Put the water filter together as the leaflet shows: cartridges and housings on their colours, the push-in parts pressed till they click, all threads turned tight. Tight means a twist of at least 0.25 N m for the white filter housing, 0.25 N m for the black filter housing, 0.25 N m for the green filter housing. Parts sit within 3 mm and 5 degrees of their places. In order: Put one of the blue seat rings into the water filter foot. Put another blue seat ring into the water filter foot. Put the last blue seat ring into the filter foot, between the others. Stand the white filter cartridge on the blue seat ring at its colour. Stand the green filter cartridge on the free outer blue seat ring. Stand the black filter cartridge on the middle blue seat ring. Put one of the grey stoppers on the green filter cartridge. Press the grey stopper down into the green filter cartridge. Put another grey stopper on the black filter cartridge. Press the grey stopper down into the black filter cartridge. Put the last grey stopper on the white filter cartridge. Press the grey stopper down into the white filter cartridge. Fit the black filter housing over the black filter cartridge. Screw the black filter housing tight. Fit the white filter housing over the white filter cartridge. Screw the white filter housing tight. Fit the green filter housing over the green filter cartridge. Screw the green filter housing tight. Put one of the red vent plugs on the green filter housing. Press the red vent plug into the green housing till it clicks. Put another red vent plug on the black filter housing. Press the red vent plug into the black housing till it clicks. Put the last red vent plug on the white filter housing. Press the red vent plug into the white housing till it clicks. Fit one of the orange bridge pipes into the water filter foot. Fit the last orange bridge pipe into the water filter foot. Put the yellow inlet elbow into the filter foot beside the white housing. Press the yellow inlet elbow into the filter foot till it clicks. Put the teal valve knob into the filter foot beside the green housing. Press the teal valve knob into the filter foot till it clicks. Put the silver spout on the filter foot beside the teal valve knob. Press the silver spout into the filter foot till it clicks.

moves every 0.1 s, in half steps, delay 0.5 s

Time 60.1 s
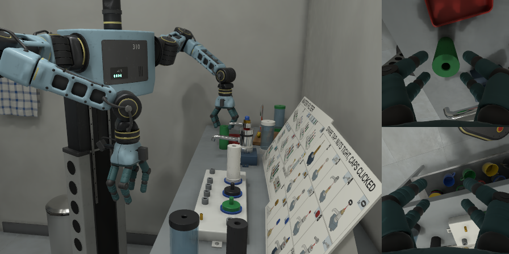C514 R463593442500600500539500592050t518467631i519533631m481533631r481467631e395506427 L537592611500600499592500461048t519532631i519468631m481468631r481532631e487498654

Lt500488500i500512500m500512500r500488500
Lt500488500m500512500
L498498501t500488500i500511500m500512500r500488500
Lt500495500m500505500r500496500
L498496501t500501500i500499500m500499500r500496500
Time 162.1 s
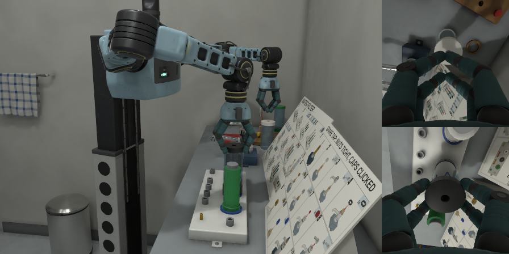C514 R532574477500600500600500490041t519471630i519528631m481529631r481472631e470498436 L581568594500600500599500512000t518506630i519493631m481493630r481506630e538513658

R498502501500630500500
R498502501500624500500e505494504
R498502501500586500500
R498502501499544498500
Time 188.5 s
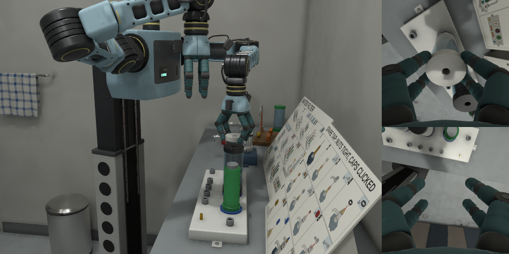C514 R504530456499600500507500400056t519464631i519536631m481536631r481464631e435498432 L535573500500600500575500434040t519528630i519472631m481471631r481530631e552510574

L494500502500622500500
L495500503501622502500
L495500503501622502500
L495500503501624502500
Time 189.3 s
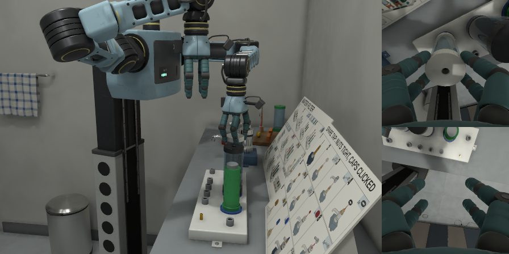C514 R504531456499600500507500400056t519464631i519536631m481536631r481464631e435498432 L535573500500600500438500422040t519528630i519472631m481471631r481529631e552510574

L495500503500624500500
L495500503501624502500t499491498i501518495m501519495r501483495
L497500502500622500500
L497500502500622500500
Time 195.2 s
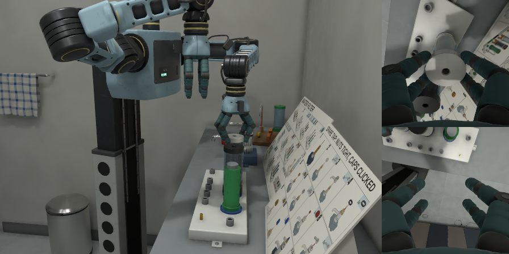C514 R504531456499600500507500400056t519464631i519536631m481536631r481464631e435498432 L535573500501600500599499513040t519528630i519472631m481472631r481530631e552509574

L496500501500624500500
L496500501500624500500
L496500501501624502500
L494500502501624502500
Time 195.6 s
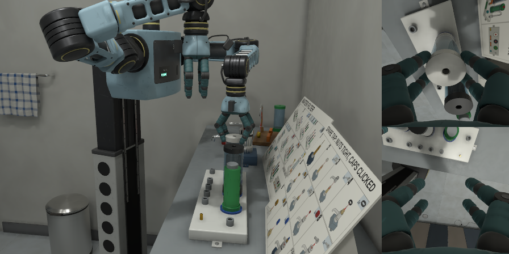C514 R504530456499600500507500400056t519464631i519536631m481536631r481464631e435498432 L535574500501600500587500450040t519528630i519472630m481471631r481530631e552509574

L495500503500624500500
L495500503498624501500
L495500503500624500500
L495500503500624500500
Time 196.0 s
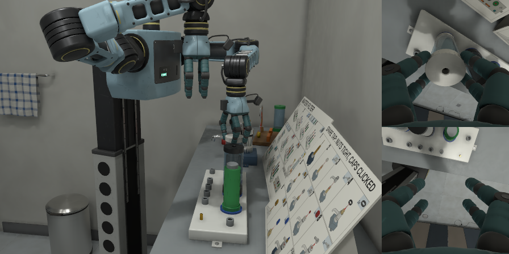C514 R504531456499600500507500400056t519464631i519536631m481536631r481464631e435498432 L535574500500600500519500402040t519528630i519472630m481471631r481529631e552510574

L495500503500624500500
L495500503501624502500
L495500503501624502500
L495500503500624500500
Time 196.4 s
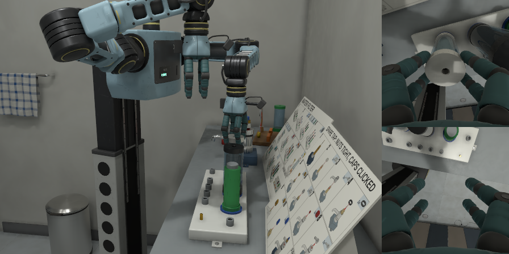C514 R504531456499600500507500400056t519464631i519536631m481536631r481464631e435498432 L535574500500600500445500416040t519528630i519472630m481471631r481529631e552510574

L495500503500624500500
L496500505500624500500
L498500504501622502500t499490498i501519495m501519495r501481495
L498500504501622502500
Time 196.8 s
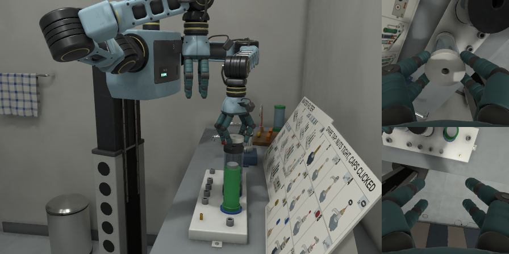C514 R504531456499600500507500400056t519464631i519536631m481536631r481464631e435498432 L535574500500600500405500468040t519528630i519471630m481471631r481529631e552510574

L498500504500622500500
L498500504500616500500
L498500504500582500500
hold
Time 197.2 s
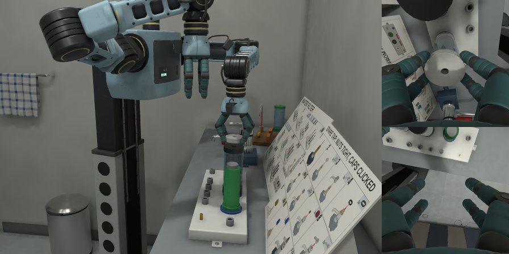C514 R504531456499600500507500400056t519464631i519536631m481536631r481464631e435498432 L535574500500600500414500551040t519527630i519471630m481471631r481529630e552510574

hold
hold
hold
Lt500495499i500509498m500509498r500490498
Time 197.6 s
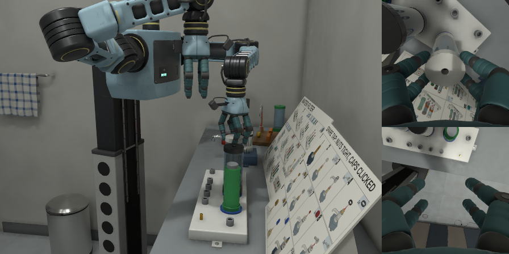C514 R504531456499600500507500400056t519464631i519536631m481536631r481464631e435498432 L535574500500600500461500592040t519528630i519471630m481471631r481529631e552510574

L497500502500498500500t500499500i500499500m500501500r500501500
L497498502500488500500t500502500i500498500m500498500r500502500
L498498501500474500500t500504500i500496500m500496500r500504500
L500498503500440500500t500506500i500495500m500495500r500506500
L500498503500408500500t500506500i500494500m500495500r500506500
L500498503500386500500t500504500i500496500m500497500r500503500
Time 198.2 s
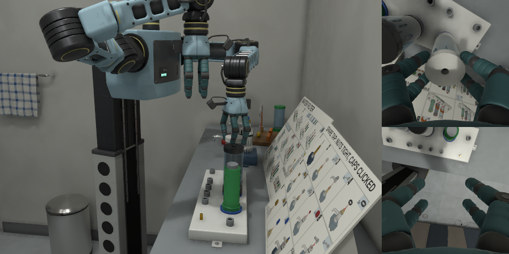C514 R504531456499600500507500400056t519464631i519536631m481536631r481464631e435498432 L535574500500600500471500596041t519528630i519471630m481470631r481529631e552511574

L500498503500380500500t500502501
L498498504499378498500
L498498504499378498500
L498500504499378498500
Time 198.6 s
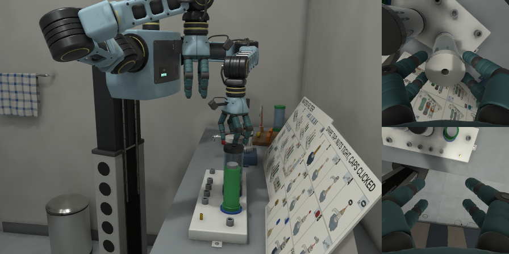C514 R504531456499600500507500400056t519464631i519536631m481536631r481464631e435498432 L535574500500600501442499581052t519534630i519466631m481465631r481535631e552511574

L500500503500378500500
L500500503500378500500
L500498503500378500500
L498498504499378498500
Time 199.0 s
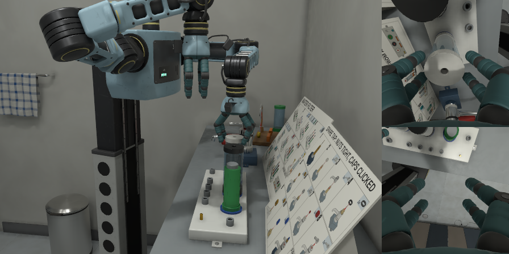C514 R504531456499600500507500400056t519464631i519536631m481536631r481464631e435498432 L535574500500600500404500529056t519536631i519464630m481464631r481536631e552511574

L498498504499378498500
L500498503499378498500
L500500503500376500500
L498500501500376500500
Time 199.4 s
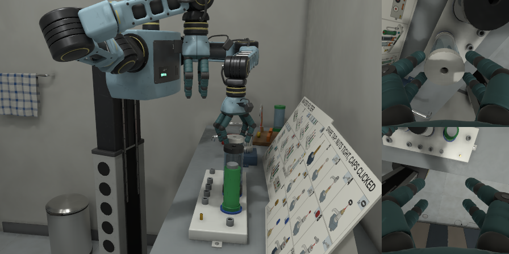C514 R504531456499600500507500400056t519464631i519536631m481536631r481464631e435498432 L535574500499600500416500446056t519536631i519464630m481464631r481536631e552511574

L497500502500378500500
L500498503500378500500
L500498503500378500500
L500498503499378498500
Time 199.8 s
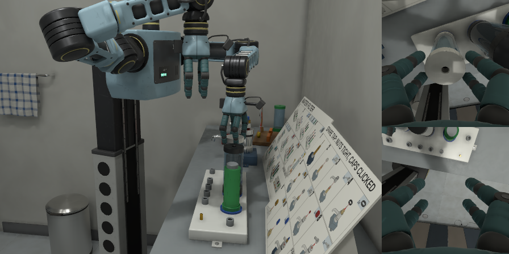C514 R504531456499600500507500400056t519464631i519536631m481536631r481464631e435498432 L535574500500600500476500403056t519536631i519464630m481464631r481536631e552510574

L498498504499378498500
L498498504500378500500
L500500503500378500500
L498500501500378500500
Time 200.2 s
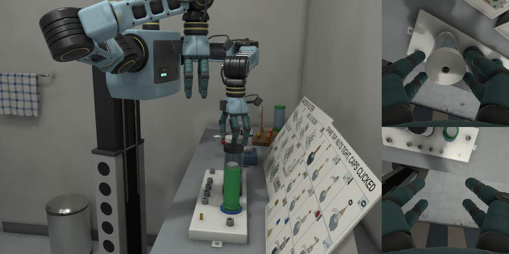C514 R504531456499600500507500400056t519464631i519536631m481536631r481464631e435498432 L535574500500600500550500413056t519536631i519464630m481464631r481536631e552510574

L498500501500378500500
L498498504500378500500
L498498504500384500500
L500498503500420500500
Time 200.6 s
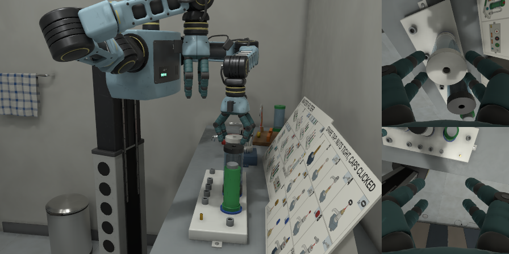C514 R504531456499600500507500400056t519464631i519536631m481536631r481464631e435498432 L535574500500600500596500472056t519536631i519464630m481464631r481536631e552510574

L500500503500460500500
hold
hold
hold
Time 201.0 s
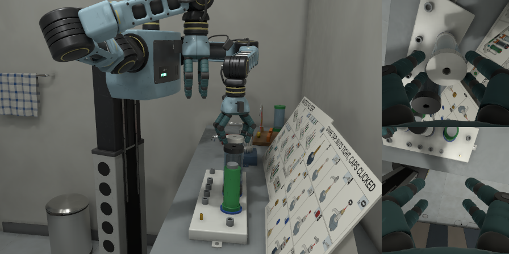C514 R504531456499600500507500400056t519464631i519536631m481536631r481464631e435498432 L534574500500600500593500537056t519536631i519464630m481464631r481536631e552510574

Lt499494500i500506500m500506500r500494500
L500498503499502498500t499488500i500512500m500512500r500488500
L500498503499504498500t500488500m500512500r500488500
L498498504500508500500t500499500i500502500m500502500r500498500
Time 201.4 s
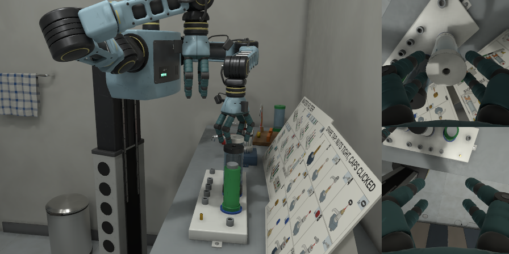C514 R504531456499600500507500400056t519464631i519536631m481536631r481464631e435498432 L535574500500600501580500560056t519536631i519464630m481464631r481536631e552511574

L497498502500522500500t500496498i500507498m500508498r500491498
L497498502500538500500t500491497i500515496m500516496r500483496
L497498502500560500500t500488496i500518495m500518495r500480494
L497498502498582501500i500516496r500481495
L497498502498602501500r500481495
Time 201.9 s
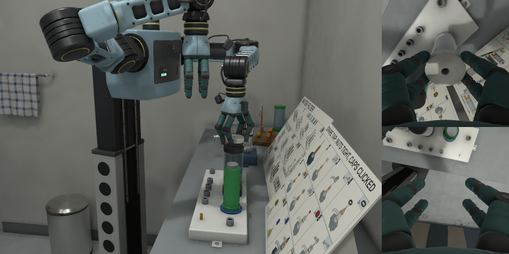C514 R504530456499600500507500400056t519464631i519536631m481536631r481464631e435498432 L535574500501600500581499559042t519529632i519471631m481470631r481530631e552510574

L497498502500616500500
L497498502500622500500
L497498502500624500500
L496498501500626500500
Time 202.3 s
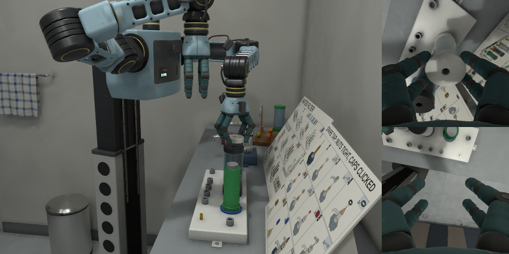C514 R504531456499600500507500400056t519464631i519536631m481536631r481464631e435498432 L535574500501600500594499535040t519528630i519472630m481472631r481530631e552510574

L496498501500626500500
L496498501500626500500
L496498501500626500500
L496498501500626500500
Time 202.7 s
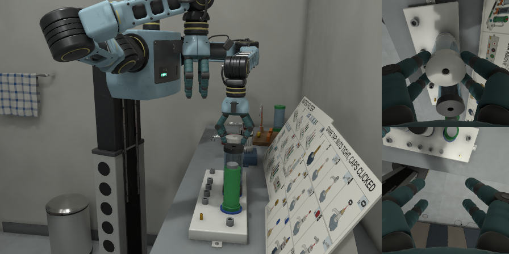C514 R504531456499600500507500400056t519464631i519536631m481536631r481464631e435498432 L535574500500600500590500457040t519528630i519472630m481472631r481530631e552511575

L494498502500626500500
L495498503500626500500
L495498503498626501500
L495500503498626501500
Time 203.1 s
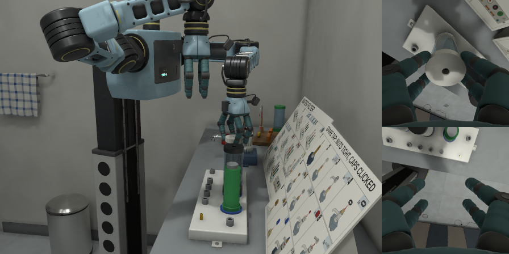C514 R504531456499600500507500400056t519464631i519536631m481536631r481464631e435498432 L535574500500600500543500410040t519528630i519472630m481472631r481529631e552511574

L495500503500626500500
L495500503500626500500
L495498503500626500500
L495500503500626500500
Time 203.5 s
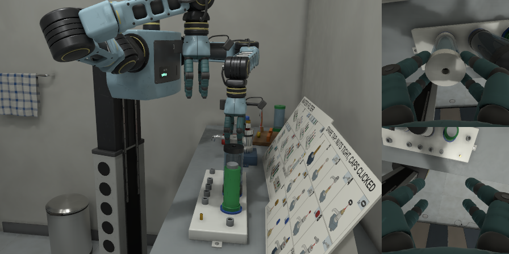C514 R504531456499600500507500400056t519464631i519536631m481536631r481464631e435498432 L535574500500600500458500409040t519528630i519472630m481471631r481529631e552511574

L495500503500626500500t499491499
L495500503500626500500
L498500504501626502500
L498500504501626502500
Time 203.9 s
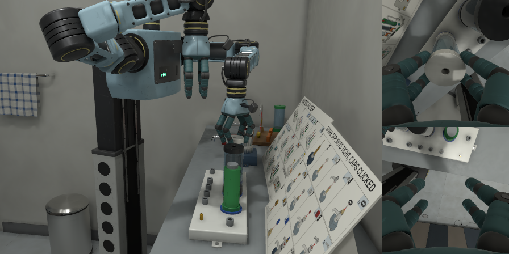C514 R504531456499600500507500400056t519464631i519536631m481536631r481464631e435498432 L535575500500600500410500456039t519528630i519472630m481471631r481529631e552511574

L498500504501618502500
L498500504500582500500
hold
hold
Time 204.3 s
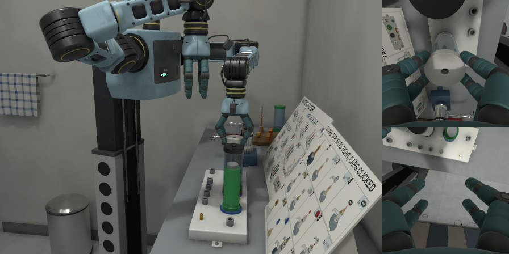C514 R504531456499600500507500400056t519464631i519536631m481536631r481464631e435498432 L535575500500600500405500531040t519527630i519472630m481471631r481529631e552511574

L497500502500504500500
hold
Lt499494499i501513497m501513497r501487497
Lt500498499i500504499m500504499r500495499
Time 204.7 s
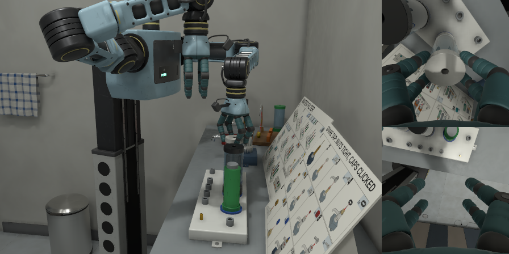C514 R504531456499600500507500400056t519464631i519536631m481536631r481464631e435498432 L535575500500600500441500581039t519527630i519472630m481471630r481529631e552511574

L497498502t500501500i500499500m500499500r500501500
L497490502t500503500i500497500m500497500r500503500
L497478502t500505500i500495500m500495500r500505500
L498456504500498500500t499514500i500488500m500488500r500512500
L503438510500492500500t499512500i500490500m500487500r500512500
L516430533500480500500t499507500m500493500r500507500
L529430558500470500500i500498500m500498500
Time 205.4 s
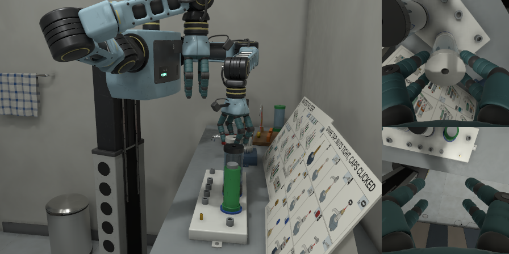C514 R504531456499600500507500400056t519464631i519536631m481536631r481464631e435498432 L535575500500600501443500582042t520528630i519470630m481470631r481530631e552511574

L539446583500462500500m500501500
L545464595500462500500
L542480590500466500500
L533490575501472502500
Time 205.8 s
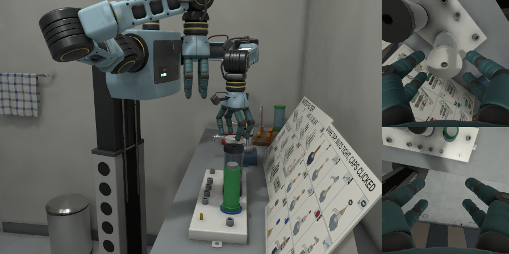C514 R504531456499600500507500400056t519464631i519536631m481536631r481464631e435498432 L535568500500600501442500581062t519539631i519461631m481460631r481539631e552508575

L521498547503482500500
hold
hold
hold
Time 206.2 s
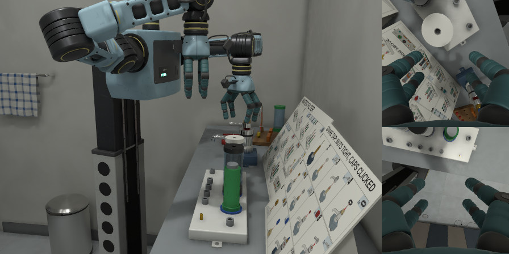C514 R504531456499600500507500400056t519464631i519536631m481536631r481464631e435498432 L542558514500600500425500566065t519541631i519459630m481458631r481541631e558503592

hold
L498498504 B500501500
B498509499
B494524499
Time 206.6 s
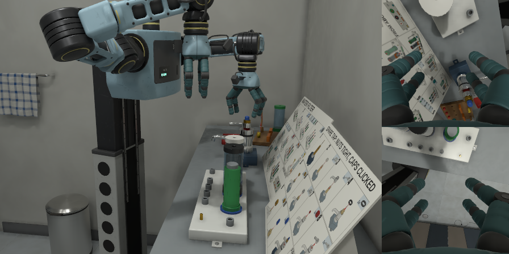C514 R504530456499600500507500400056t519464631i519536631m481536631r481464631e435498432 L546557522500600500418500558065t519541631i519459630m481458631r481541631e559503597

B490538498
B488546498
B489546498
B491539498
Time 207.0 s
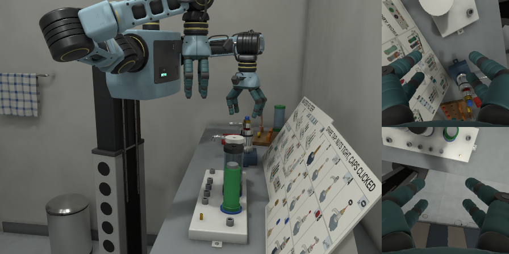C514 R504531456499600500507500400056t519464631i519536631m481536631r481464631e435498434 L546557522500600501418499558065t519541631i519459630m481458631r481541631e560503598

B494524498
hold
hold
hold
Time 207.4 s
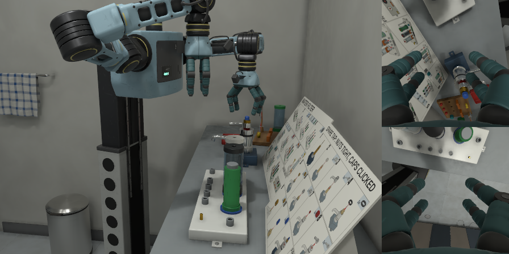C514 R506531471499600500506500400056t519464631i519536631m481536631r481464631e437497447 L548557536500600501419500558065t519541631i519459630m481458631r481541631e562503612

hold
hold
hold
hold
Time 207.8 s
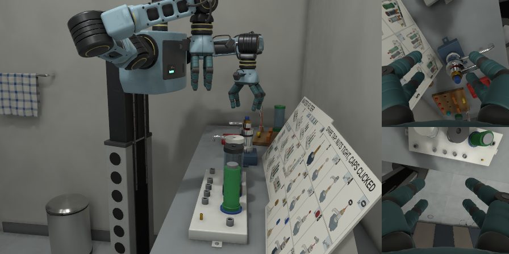C514 R508530483499600500506500400056t519464631i519536631m481536631r481464631e438498458 L550557548500600500419500559065t519541631i519459630m481458631r481541631e564503621

hold
L498500497500500500500
hold
hold
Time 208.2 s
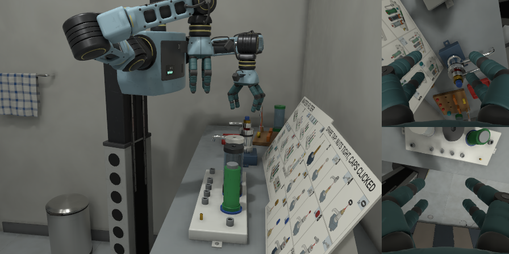C514 R507531481499600500506500400056t519464631i519536631m481536631r481464631e438498458 L550557546500600501419499559065t519541631i519459630m481458631r481541631e564503622

hold
L513500525500492500500
L526500548500480500500
L542500573500468500500
